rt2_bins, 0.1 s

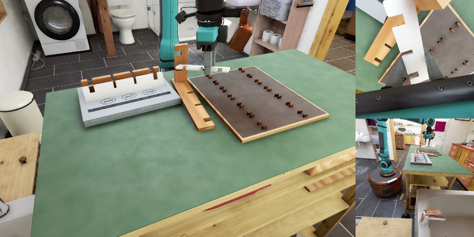R 650 174 972, -3 9 -100, -97 25 5, 41. Base. Camera 1261 112 1253, -79 -4 -62, -5 100 0

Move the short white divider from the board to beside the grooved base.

0 128 118 128 129 132 114 184 128 128 128
